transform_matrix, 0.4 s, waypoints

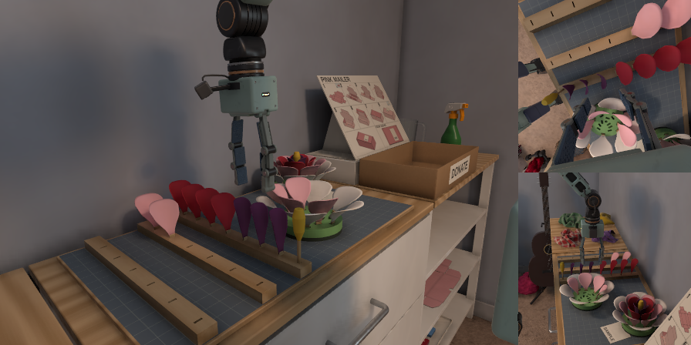R 519 -57 944, -2 -3 -100, 100 -7 -1, 66. Base. Camera 75 369 1108, 69 -68 -25, -71 -70 -3
matrix: 0.067 0.998 -0.016 0.519 0.997 -0.068 -0.028 -0.057 -0.029 -0.014 -0.999 0.944; gripper: 0.066
base: 0.000 0.000 0.000

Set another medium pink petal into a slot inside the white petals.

matrix: 0.688 0.726 -0.013 0.574 0.726 -0.688 -0.013 -0.012 -0.019 -0.001 -1.000 0.944
